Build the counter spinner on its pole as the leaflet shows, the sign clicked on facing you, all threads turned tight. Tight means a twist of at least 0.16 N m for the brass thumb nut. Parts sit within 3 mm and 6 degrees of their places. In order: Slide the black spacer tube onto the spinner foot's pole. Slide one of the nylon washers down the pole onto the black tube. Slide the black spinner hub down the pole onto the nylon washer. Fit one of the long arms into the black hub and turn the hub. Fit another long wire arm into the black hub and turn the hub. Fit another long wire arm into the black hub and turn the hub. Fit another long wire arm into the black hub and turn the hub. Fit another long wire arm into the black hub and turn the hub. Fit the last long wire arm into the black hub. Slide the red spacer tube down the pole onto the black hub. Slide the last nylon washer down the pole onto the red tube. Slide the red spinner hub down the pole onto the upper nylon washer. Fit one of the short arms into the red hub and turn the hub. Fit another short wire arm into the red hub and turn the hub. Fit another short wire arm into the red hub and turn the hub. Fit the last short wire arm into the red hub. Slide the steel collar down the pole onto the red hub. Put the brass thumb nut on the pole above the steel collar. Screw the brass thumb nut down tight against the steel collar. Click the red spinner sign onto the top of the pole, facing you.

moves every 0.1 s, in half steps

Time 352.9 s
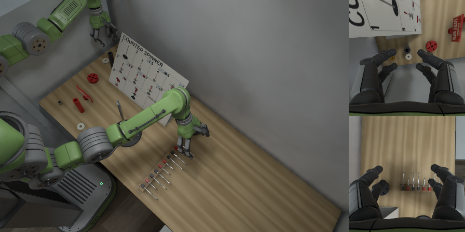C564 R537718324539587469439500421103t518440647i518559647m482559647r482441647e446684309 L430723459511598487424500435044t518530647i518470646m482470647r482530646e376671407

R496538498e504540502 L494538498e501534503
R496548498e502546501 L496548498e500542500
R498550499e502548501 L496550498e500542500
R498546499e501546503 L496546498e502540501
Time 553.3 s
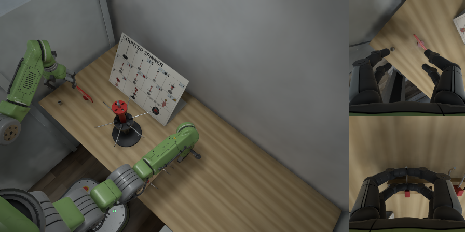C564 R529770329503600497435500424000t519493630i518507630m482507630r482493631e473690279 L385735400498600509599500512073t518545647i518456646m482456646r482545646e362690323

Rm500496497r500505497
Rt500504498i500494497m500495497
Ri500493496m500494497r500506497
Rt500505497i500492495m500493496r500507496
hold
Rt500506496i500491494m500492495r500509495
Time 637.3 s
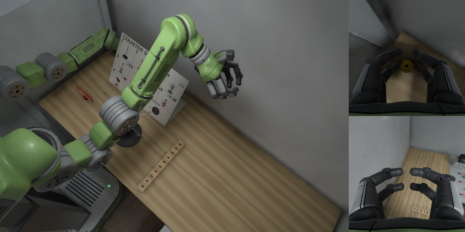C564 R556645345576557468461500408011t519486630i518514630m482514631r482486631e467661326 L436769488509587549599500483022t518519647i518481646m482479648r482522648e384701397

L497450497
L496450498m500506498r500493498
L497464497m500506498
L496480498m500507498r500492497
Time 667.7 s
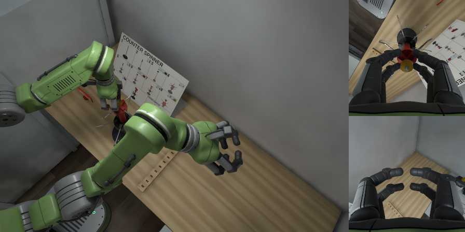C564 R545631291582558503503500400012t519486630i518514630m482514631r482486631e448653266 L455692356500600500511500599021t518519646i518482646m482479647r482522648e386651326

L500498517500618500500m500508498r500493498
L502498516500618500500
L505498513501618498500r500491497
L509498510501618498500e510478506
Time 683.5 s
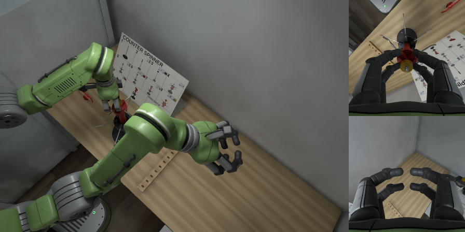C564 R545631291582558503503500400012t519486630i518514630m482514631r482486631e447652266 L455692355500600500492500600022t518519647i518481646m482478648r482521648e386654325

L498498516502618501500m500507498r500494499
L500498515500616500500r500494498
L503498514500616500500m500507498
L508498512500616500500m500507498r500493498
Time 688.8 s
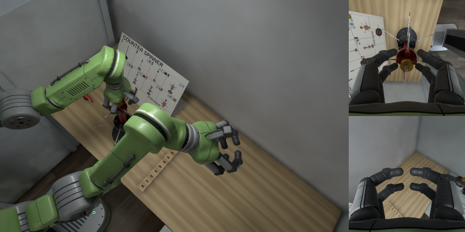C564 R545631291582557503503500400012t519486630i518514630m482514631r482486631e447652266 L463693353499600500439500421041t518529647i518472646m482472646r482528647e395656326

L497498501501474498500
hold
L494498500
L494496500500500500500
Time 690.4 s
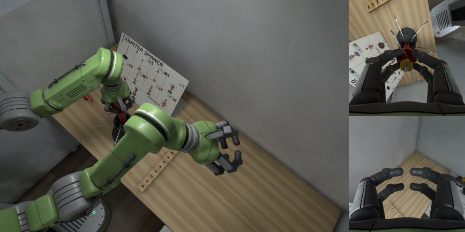C564 R545631291582558503503500400012t519486630i518514630m482514631r482486631e447652266 L461693351500600500410500457021t518518646i518481646m482478647r482522647e393658325

L478498495500610500500m500505499r500495499
L477498497499612502500m500506499r500494499
L476498501499612502500
L479498504499612502500m500507499r500494499
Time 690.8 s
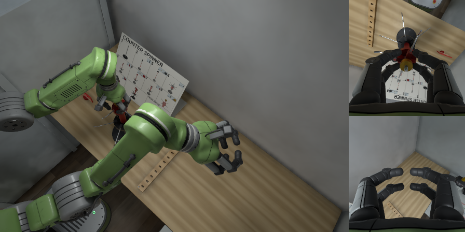C564 R545631291582558503503500400012t519486630i518514630m482514631r482486631e447652266 L458692351500600500407500536023t518519647i518481646m482477648r482521647e390658324

L480500507500610500500m500508498r500493498
L481500510500610500500m500509498
L485500511499610502500m500509498
L488500514499612502500m500510497r500492498
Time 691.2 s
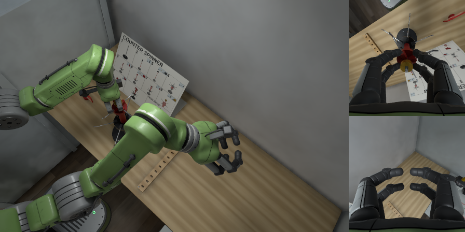C564 R545631291582558503503500400012t519486630i518514630m482514631r482486631e447652266 L455693354500600500462500592023t518519647i518481646m482478648r482521647e387655325

L493498517500612500500m500510497r500492498
L498498516500612500500
L502498516500610500500r500491498
L505498513501610498500m500509497
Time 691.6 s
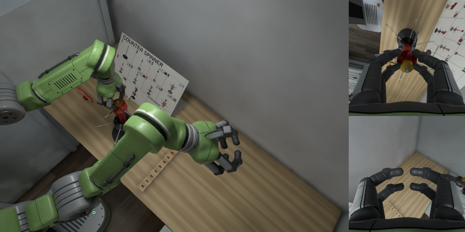C564 R545631292582558503503500400012t519486630i518514630m482514631r482486631e447652266 L455693358499600500551501586023t518519647i518481646m482480647r482521647e387650327

L506498511501610498500m500510497r500490497
L508498507501610498500
L511498505500612500500
L512498503500612500500m500510496r500489496
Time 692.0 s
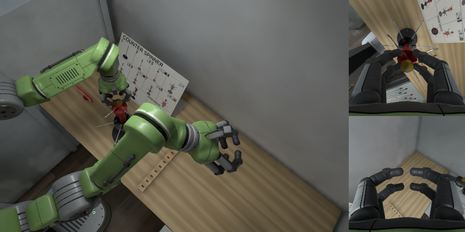C564 R545631292582557503503500400012t519486630i518514630m482514631r482486631e447652266 L458693360499600500598501522023t518519647i518481646m482480647r482521647e388644328

Re501498503 L512498498501612498500r500488496e516486504
L511498494501610498500e513494501
L510496491500610500500e513494499
Re503498503 L509496489500610500500r500487496e515494500
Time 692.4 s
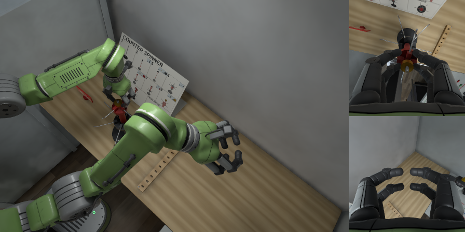C564 R545631292582558503503500400012t519486630i518514630m482514631r482486631e447652266 L462693359499600500583501444023t518519647i518481646m482480647r482521647e391641328

L506498485498610499500e508494497
L502496484498606499500r500486496
L500496485501582498500m500511496
L496496490501556498500
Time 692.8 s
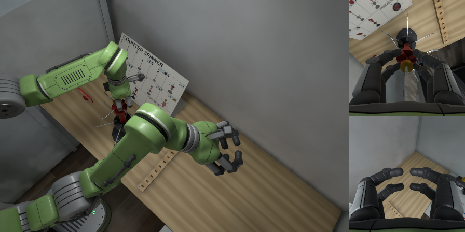C564 R545631291582558503503500400012t519486630i518514630m482514631r482486631e447652266 L464693357500600500530500405023t518519647i518481646m482479647r482520647e392639327

L494496493500528500500r500486495
hold
L492498499500500500500m500512496r500486495
Lm500513496
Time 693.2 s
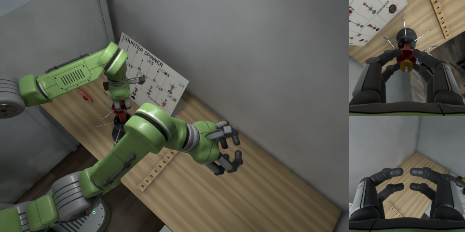C564 R545631291582558503503500400012t519486630i518514630m482514631r482486631e447652266 L464693356500600500521500402023t518519647i518481646m482479647r482520647e392638326

L492496499r500486495
Lt500503500i500497500m500510496r500489495
L492496499500496500500t500509500i500491500m500504497r500495496
L493496501500492500500m500502497r500498496
L493496501500488500500m500500497r500499497
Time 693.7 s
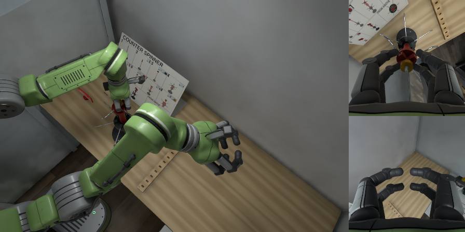C564 R545631291582558503503500400012t519486630i518514630m482514631r482486631e447652266 L464693356500600500525500403038t518527647i518474646m482479645r482522645e392638327

L493496501500486500500i500497500m500499498r500500498
L493496501500484500500m500498500r500501500
L493498501500482500500m500497501r500502500
L494498504500466500500m500495502r500502501
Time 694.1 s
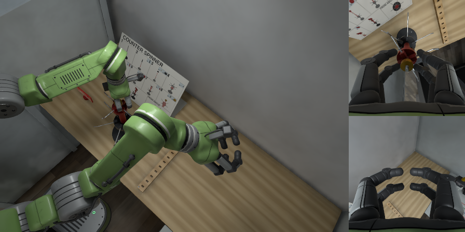C564 R545631291582558503503500400012t519486630i518514630m482514631r482486631e447652266 L463693357500600500534500406040t518528647i518472646m482477645r482523644e392639327

L491498507500444500500m500495502r500503501
L487498510500418500500r500504502
L484500508500400500500r500504502
L482500508500392500500r500503501
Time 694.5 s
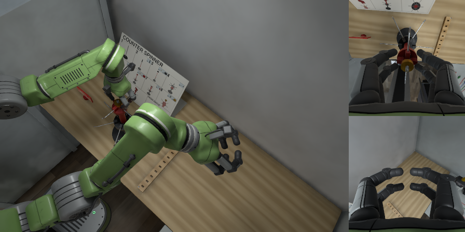C564 R545631291582558503503500400012t519486630i518514630m482514631r482486631e447652266 L461693359500600500585500447040t518528647i518472646m482472646r482527646e391643328

L481498505500390500500m500499500
L478498502500390500500
L478498500500390500500
L480500496499390502500
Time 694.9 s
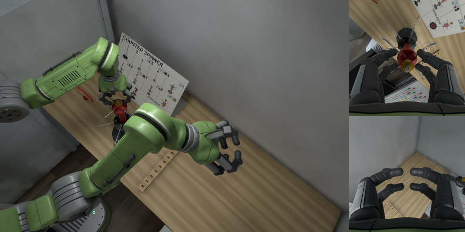C564 R545631291582558503503500400012t519486630i518514630m482514631r482486631e447652266 L458693360501600500597499525041t518528647i518472646m482472646r482528646e389649328

L480498492499392502500
L481498488499392502500
Re502502501 L484500487500390500500e494506493
L486498486500390500500
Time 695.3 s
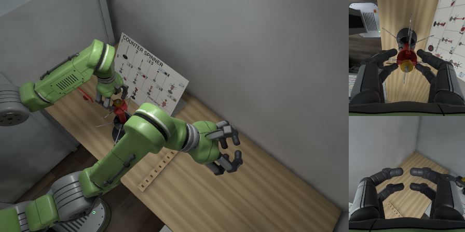C564 R545631291582557503503500400012t519486630i518514630m482514631r482486631e447652266 L455693358501600500549500587041t518528647i518472646m482471646r482529646e387653327

L490498483499390502500
L492500482499390502500
L498498484500390500500
L500498483500390500500
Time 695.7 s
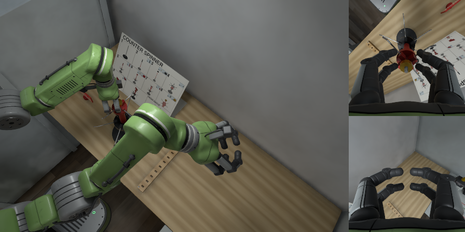C564 R545631291582558503503500400012t519486630i518514630m482514631r482486631e447652266 L455693354500600500471500596041t518528647i518472646m482471646r482529646e387657326

L502498484500392500500
L504498484500392500500
L505498487500396500500
L506496491500418500500
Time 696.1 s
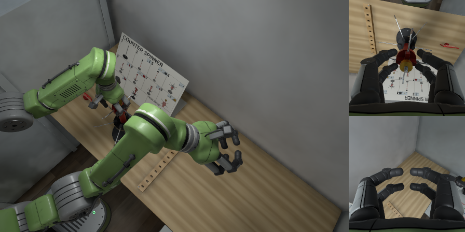C564 R545631291582557503503500400012t519486630i518514630m482514631r482486631e447652266 L457693351500600500413500549041t518528647i518472646m482471646r482529646e389658324

L502498494500444500500
L499498497498472499500
hold
L496496500501500498500
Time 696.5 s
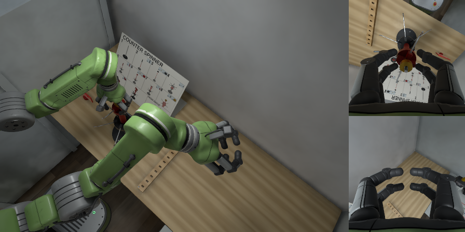C564 R545631291582558503503500400012t519486630i518514630m482514631r482486631e447652266 L458693351500600500405500532041t518528647i518472646m482471646r482529646e390658325

hold
L494498498500500500500
hold
hold
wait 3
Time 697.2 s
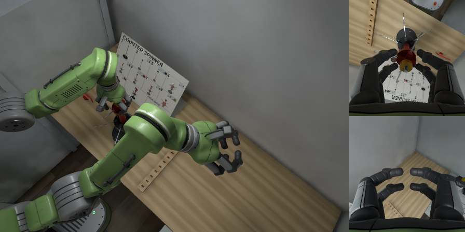C564 R545631291582558503503500400012t519486630i518514630m482514631r482486631e447652266 L458693351500600500405500532041t518528647i518472646m482471646r482529646e390658325

hold
L496498498
hold
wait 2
L494496500500502500500t500494500i500505500m500505500r500495500
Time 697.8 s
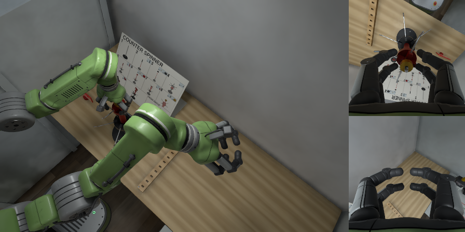C564 R545631291582558503503500400012t519486630i518514630m482514631r482486631e447652266 L458693351500600500405500532041t518528647i518472646m482471646r482529646e390658325

L494496500500506500500t500490500i500510500m500511500r500490500
L494498500500510500500t500491498i500513497m500513497r500487497
L493498497500512500500t500499500i500501500m500501500r500499500
L492498499500516500500t500498500i500502500r500501500
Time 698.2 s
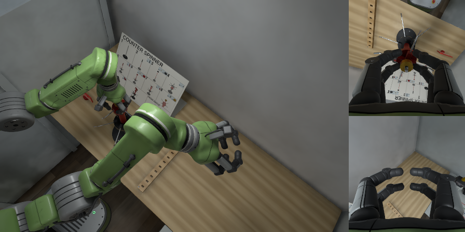C564 R545631291582558503503500400012t519486630i518514630m482514631r482486631e447652266 L457693351500600500408500539023t518520646i518481645m482477646r482522646e390658325

L491498501501522498500t500490497i500512496m500516495r500484495
L488498502500536500500t500478490i500530486m500533485r500468485
L488498504500552500500t500473486i500537478m500541477r500460477
L487496505500566500500t500486493i500521489m500535483r500467483
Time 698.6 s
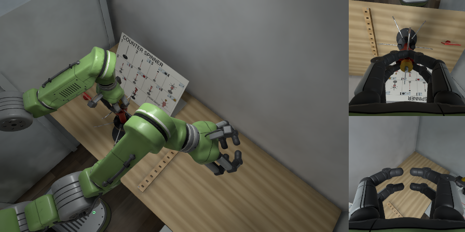C564 R545631291582558503503500400012t519486630i518514630m482514631r482486631e447652266 L456693352500600500425500566000t518507641i518497639m482480646r482519645e389658325

L486496507500572500500t500512505i500485507m500503501r500499501
L489496506500560500500i500484507
L490496503500542500500i500485506m500504501r500498501
L493500501500520500500r500497501
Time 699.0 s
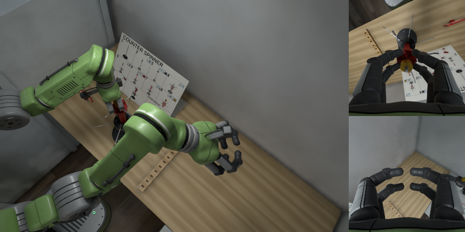C564 R545631291582557503503500400012t519486630i518514630m482514631r482486631e447652266 L455693353500600500453500588018t518518646i518484646m482478648r482521647e388656325

Lm500506499r500496500
Lm500507499r500495500e488464497
Lm500507498r500495499e490464494
Lt500499501i500501500m500508498r500494499
Lr500494498
L496498500500502500500m500509497r500493498
L495498502500512500500
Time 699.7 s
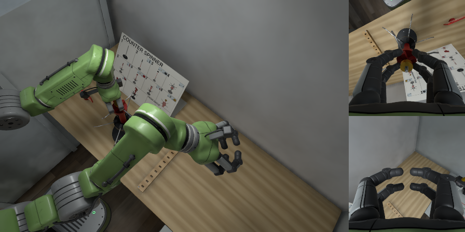C564 R545631291582558503503500400012t519486630i518514630m482514631r482486631e447652266 L455693353500600500456500590020t518518647i518482646m482479648r482521648e388656325

L494500504500526500500m500510496r500492497
L493500506500544500500
L493498508500558500500m500511496r500492497
L494498509501564498500r500491497
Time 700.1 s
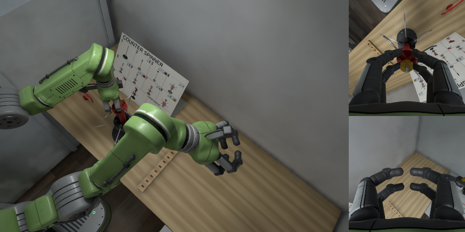C564 R545631291582558503503500400012t519486630i518514630m482514631r482486631e447652266 L455693355500600500484500599020t518518647i518482646m482479647r482520647e387654326

L496498509501564498500m500512496
L495498507500550500500
L494498504500534500500m500513496r500490496
L495498502500518500500r500489496
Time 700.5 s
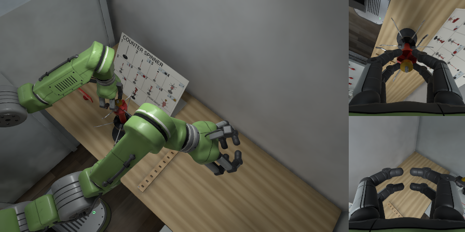C564 R545631291582558503503500400012t519486630i518514630m482514631r482486631e447652266 L455693356500600500521500598020t518518647i518482646m482479647r482521647e387653326

Lm500514495r500488496
hold
Lm500515495r500487496
L496498500501504498500r500486496
L495498502500514500500m500516495
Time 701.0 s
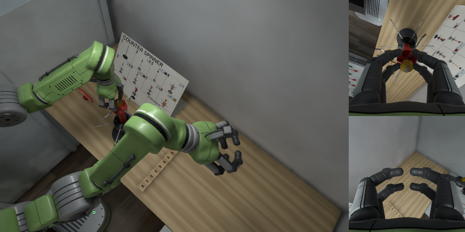C564 R545631291582558503503500400012t519486630i518514630m482514631r482486631e447652266 L455693356500600500524500597020t518518647i518482646m482479647r482521647e387653326

L497498503500526500500r500485495
L500498506500544500500m500517494
L499496508501560498500r500484495
L501498509501566498500m500518494
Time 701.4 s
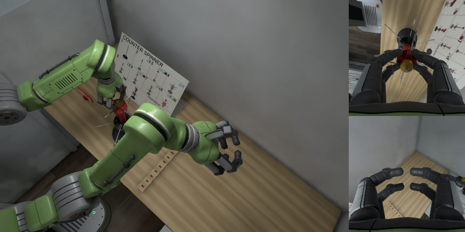C564 R545631291582557503503500400012t519486630i518514630m482514631r482486631e447652266 L455693358500600500551500586020t518518647i518482646m482479647r482521647e387650327

L501498507500564500500r500483494
L502498505500550500500m500518493r500483494
L501498503500536500500m500518493r500482494
L498498499501518498500m500519493
